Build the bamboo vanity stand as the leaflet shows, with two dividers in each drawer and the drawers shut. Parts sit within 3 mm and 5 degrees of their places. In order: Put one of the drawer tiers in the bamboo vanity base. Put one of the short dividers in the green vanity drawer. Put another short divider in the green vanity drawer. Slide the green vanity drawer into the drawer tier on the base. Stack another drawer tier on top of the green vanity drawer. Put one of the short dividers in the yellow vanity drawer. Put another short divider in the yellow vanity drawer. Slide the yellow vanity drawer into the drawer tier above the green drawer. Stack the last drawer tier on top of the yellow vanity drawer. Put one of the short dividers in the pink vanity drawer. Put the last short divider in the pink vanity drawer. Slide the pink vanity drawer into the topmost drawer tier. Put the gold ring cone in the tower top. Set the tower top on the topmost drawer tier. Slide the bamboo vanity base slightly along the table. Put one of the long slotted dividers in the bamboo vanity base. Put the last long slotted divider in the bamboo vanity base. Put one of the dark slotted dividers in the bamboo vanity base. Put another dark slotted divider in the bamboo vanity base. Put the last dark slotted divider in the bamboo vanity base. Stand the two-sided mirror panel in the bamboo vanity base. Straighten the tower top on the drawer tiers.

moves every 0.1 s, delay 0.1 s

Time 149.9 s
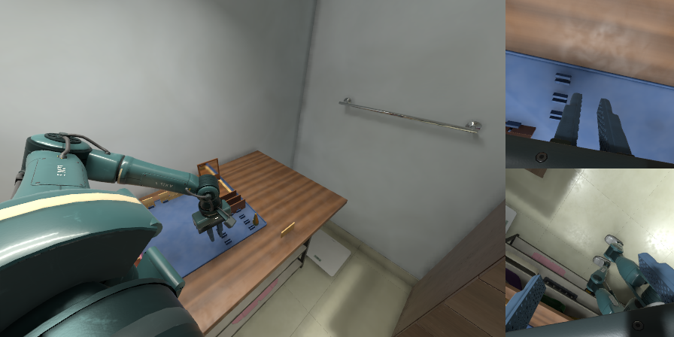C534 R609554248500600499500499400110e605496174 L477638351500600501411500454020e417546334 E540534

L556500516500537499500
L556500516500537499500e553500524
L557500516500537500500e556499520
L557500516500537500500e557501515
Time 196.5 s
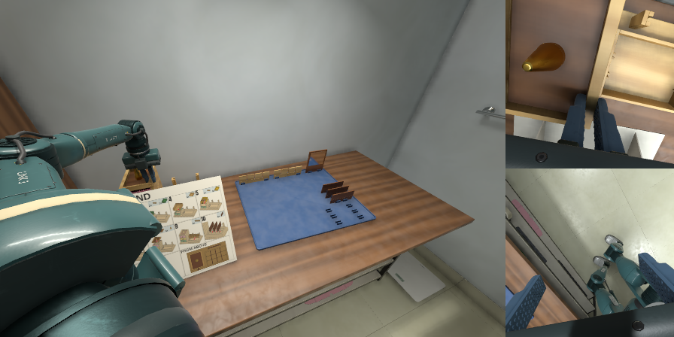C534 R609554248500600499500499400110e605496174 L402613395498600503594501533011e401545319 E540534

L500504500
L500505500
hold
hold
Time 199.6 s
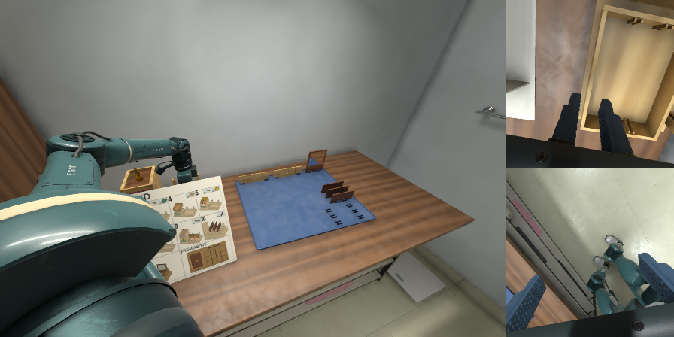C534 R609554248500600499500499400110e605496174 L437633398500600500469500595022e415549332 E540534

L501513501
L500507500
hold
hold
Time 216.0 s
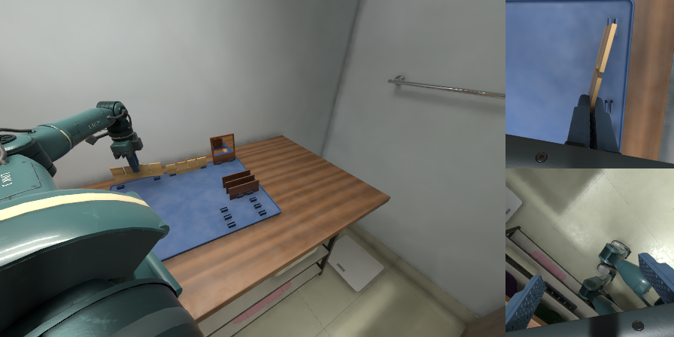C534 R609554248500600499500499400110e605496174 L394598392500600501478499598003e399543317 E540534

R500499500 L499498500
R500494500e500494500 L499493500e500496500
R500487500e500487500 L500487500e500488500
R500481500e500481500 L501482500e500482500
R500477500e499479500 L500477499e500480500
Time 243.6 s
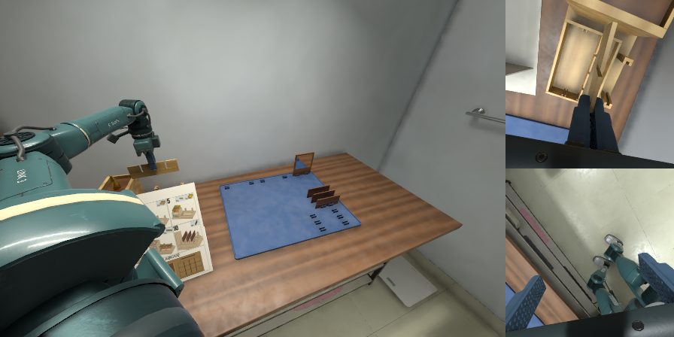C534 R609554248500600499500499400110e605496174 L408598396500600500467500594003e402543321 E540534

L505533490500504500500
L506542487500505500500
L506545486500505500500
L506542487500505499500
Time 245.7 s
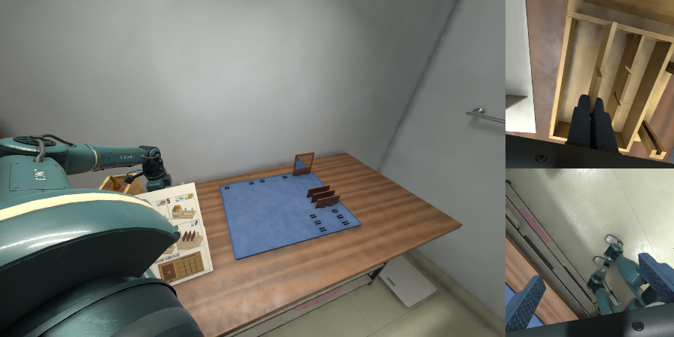C534 R609554248500600499500499400110e605496174 L413634388500600500479500598003e403545321 E540534

L500506500
L500506500
L500505500
L500505500
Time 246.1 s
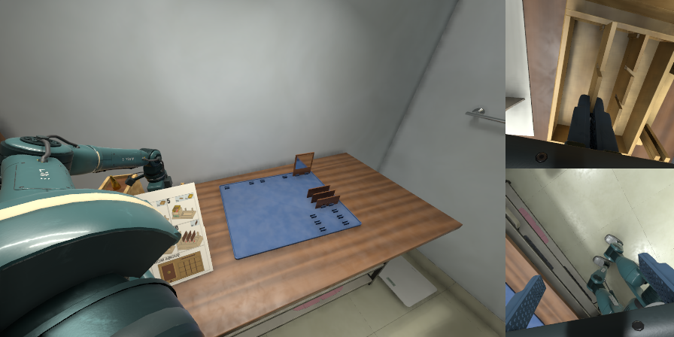C534 R609554248500600499500499400110e605496174 L413636388500600500479500598003e403546322 E540534

L500505500
L500505500
L500505500
L500505500
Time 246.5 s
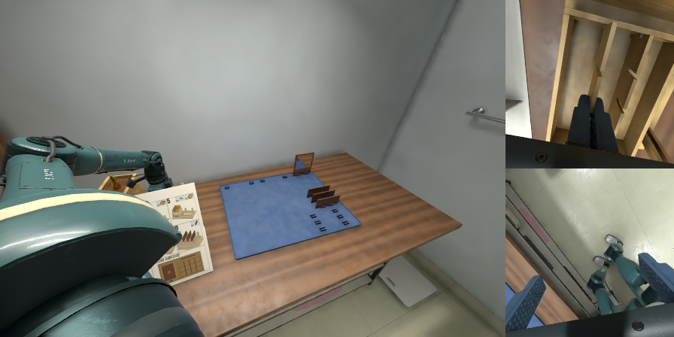C534 R609554248500600499500499400110e605496174 L413639388500600500479500598003e404546323 E540534

L500505500
L500505500
L500505500
L500505500
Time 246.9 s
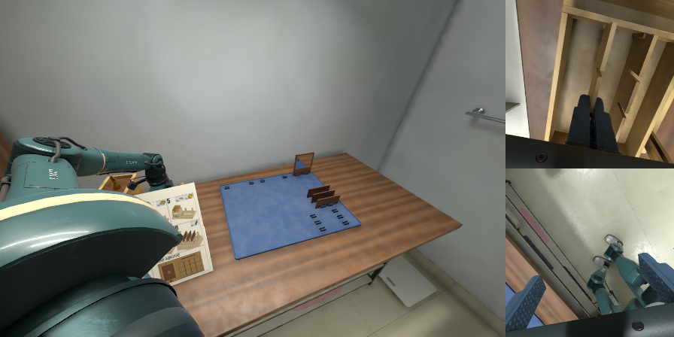C534 R609554248500600499500499400110e605496174 L413641388500600500479500598003e405547324 E540534

L500505500
L500505500
L500505500
L500503500
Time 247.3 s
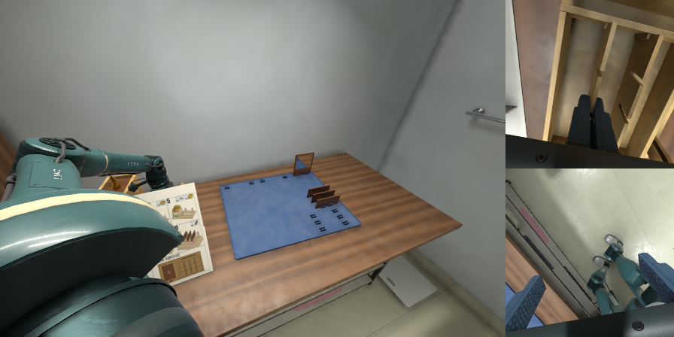C534 R609554248500600499500499400110e605496174 L413643388500600500479500598003e406548325 E540534

L500500500
hold
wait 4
L500500500500500500517
hold
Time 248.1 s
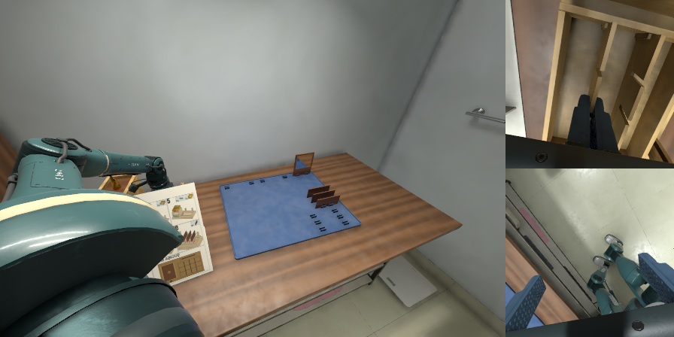C534 R609554248500600499500499400110e605496174 L413644388500600500479500598010e406548325 E540534

hold
hold
hold
L500494500
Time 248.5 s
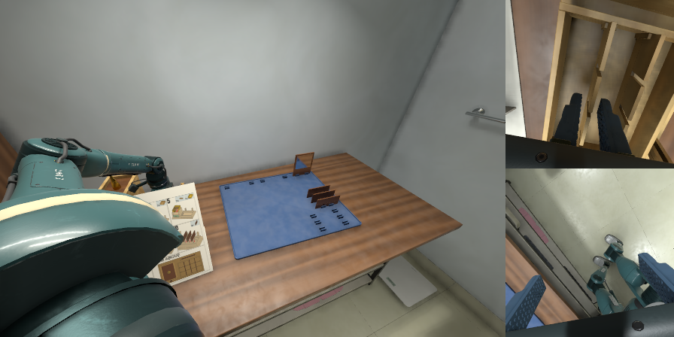C534 R609554248500600499500499400110e605496174 L413644388500600500479500598020e406548325 E540534

L500484500
L506474501501499500500
L515467501500497500500
L529473502500495500500
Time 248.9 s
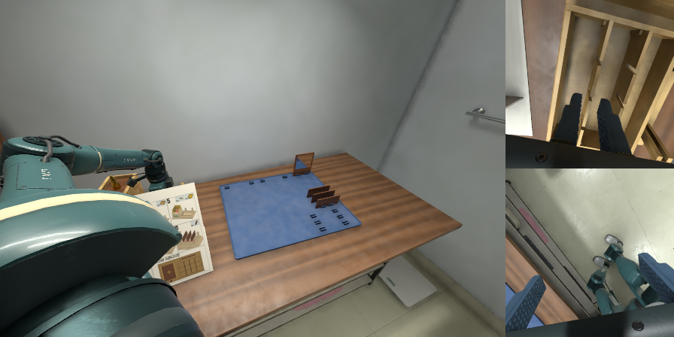C533 R609554248500600499500499400110e605496174 L416633388500600501477500597020e403545321 E540534

L544487505500493500500
L553497506500492500500
L555501505500492500500
L554503505500491500500
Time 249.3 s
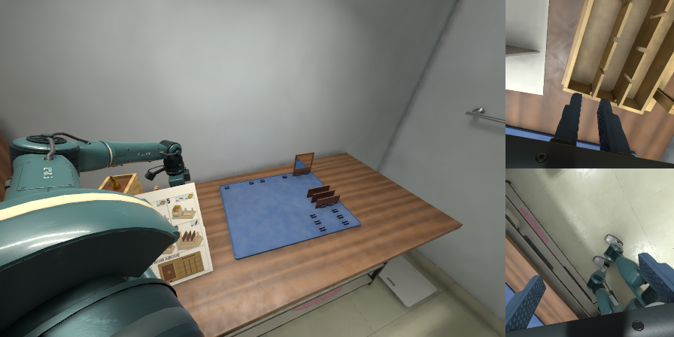C534 R609554248500600499500499400110e605496174 L437630390500600501466499594020e407547326 E540534

L554505505500491500500
L554507506500491500500
L554507506500491500500
L553507505500492500500e533506520
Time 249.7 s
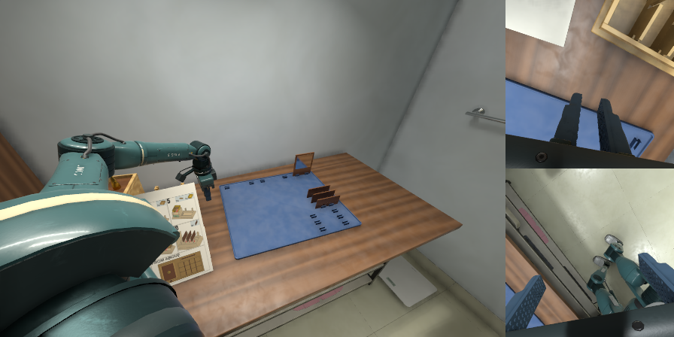C534 R609554248500600499500499400110e605496174 L462632392500600501453499588020e420551335 E540534

L551506505500492499500
L545505505500493499500
L537505503500494500500
L528504503500495500500
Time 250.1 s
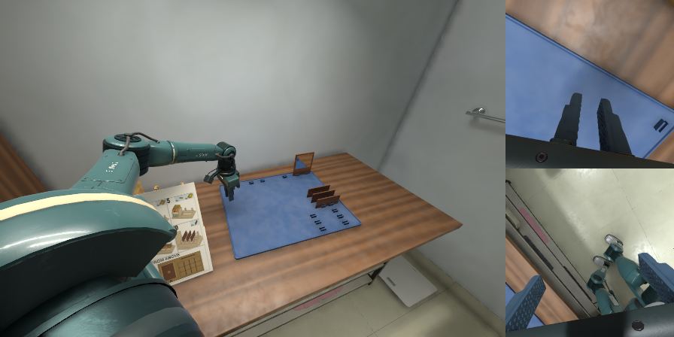C534 R609554248500600499500499400110e605496174 L483635394500600500443500582020e434553342 E540534

L520503502500497500500
L511502501
L504501500
hold
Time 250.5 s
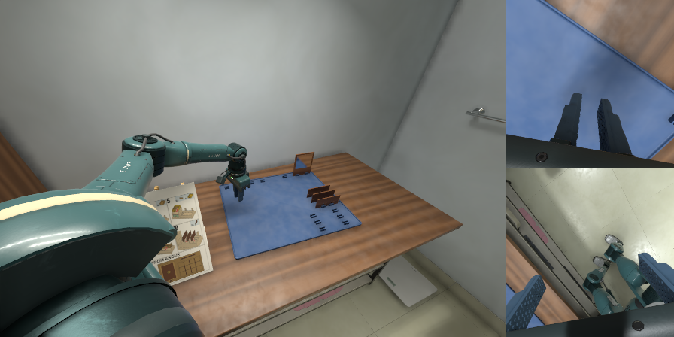C534 R609554248500600499500499400110e605496174 L488635394500600500441500581020e439555343 E540534

L500500500
hold
L500500500500499500500 B504497495
B512490482
B523482467
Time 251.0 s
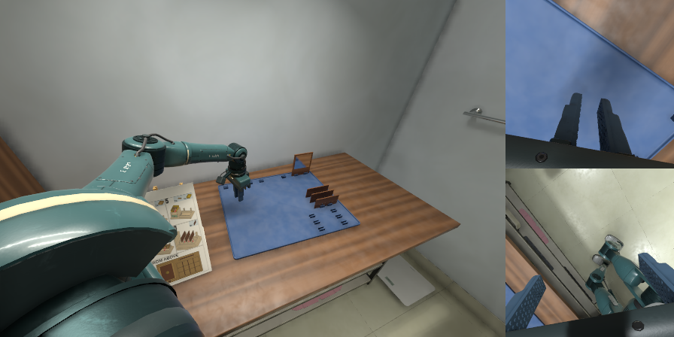C534 R609553248500600499500499400110e606496174 L488635395501600500441500581020e440555343 E540534

B530475457
B532473454
B528477460
B519485472
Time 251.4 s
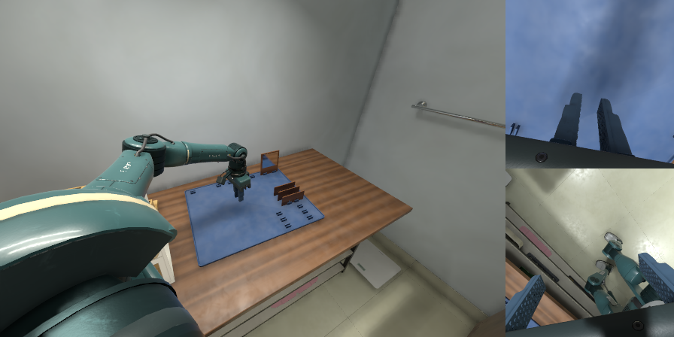C534 R609554248499600499500499400110e604496174 L487635394500600500441500581020e438555343 E540534

B509494487
B510499488
B523500475
B537498458
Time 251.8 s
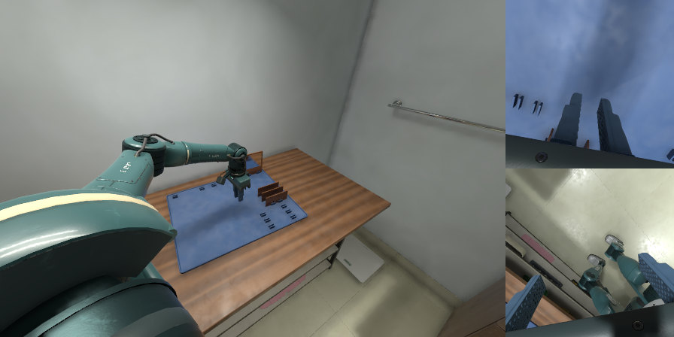C533 R609553248500600500500500400110e606496174 L488635395501600501441500581020e440555344 E540534

B545497450
B542497454
B531498466
B514499484
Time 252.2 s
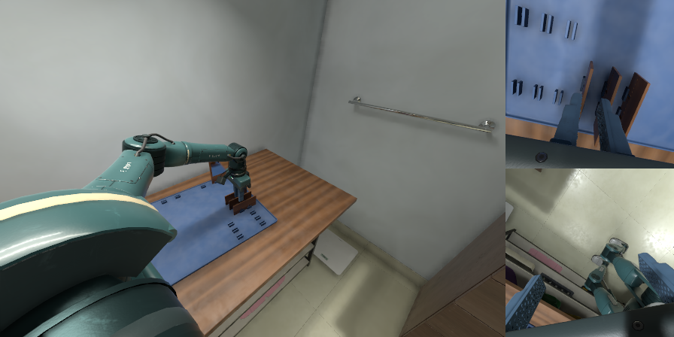C534 R609554248499600499500499400110e604496173 L487636394500600500441500581020e438555343 E540534

hold
hold
hold
hold
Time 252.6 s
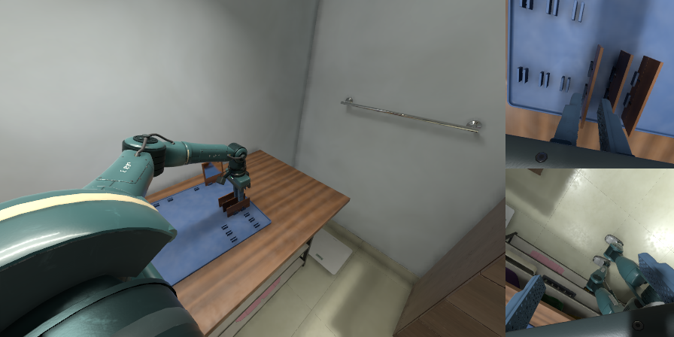C533 R609554248500600500500500400110e605496174 L488635395500600500441500581020e439555343 E540534

hold
hold
L501503501
L502507503
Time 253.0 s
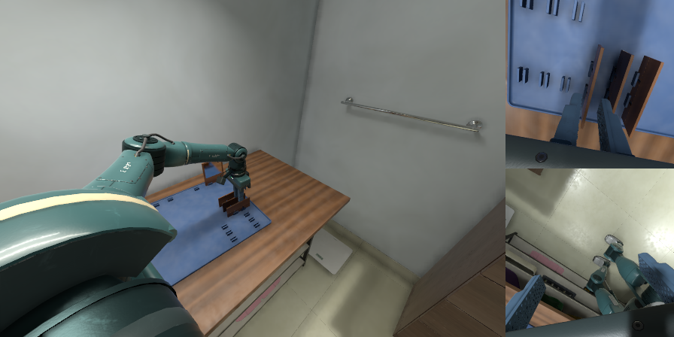C533 R609554248500600499500499400110e605496174 L488636395500600500441500581020e439555343 E540534

L502508502
L500507501
hold
L500501500
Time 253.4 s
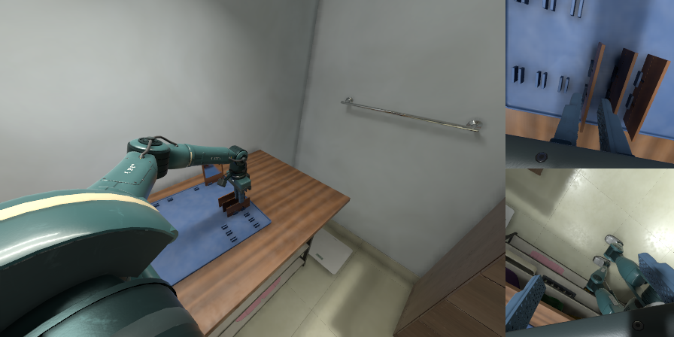C534 R609554248500600499500499400110e605496174 L488639395500600500441500581020e440556343 E540534

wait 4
L499500500
hold
hold
hold
L500506499
L500512499
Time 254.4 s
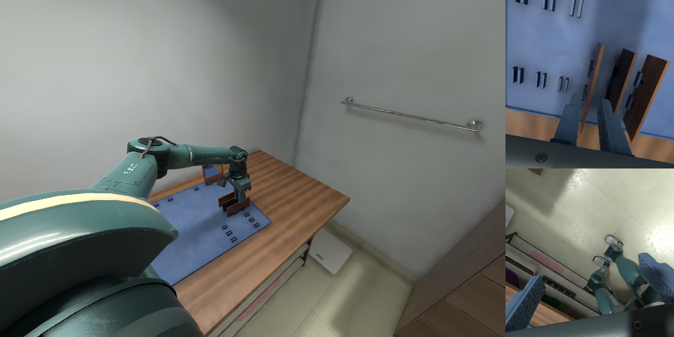C534 R609554248500600499500499400110e605496174 L488639395500600500441500581020e440557343 E540534

L500514500
L500514500
L500513500
L500510500
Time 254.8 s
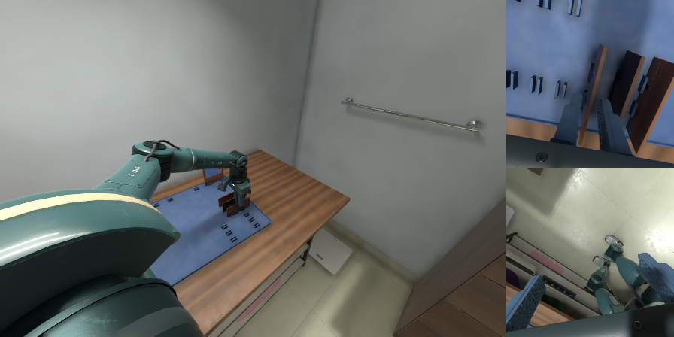C534 R609554248500600499500499400110e605496174 L488645395500600500441500581020e443560343 E540534

L500505500
hold
hold
L500500500500500500480
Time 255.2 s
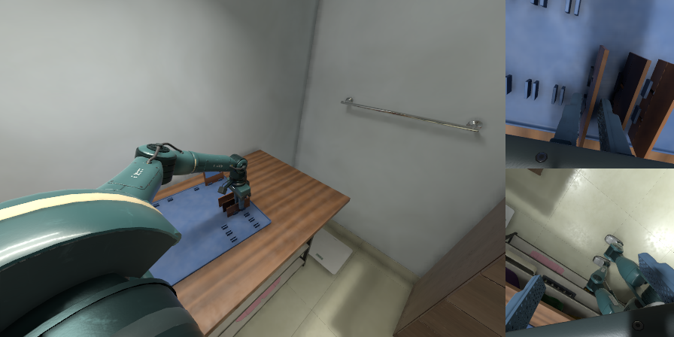C534 R609554248500600499500499400110e605496174 L488647395500600500441500581020e443560343 E540534

hold
hold
hold
L500498500
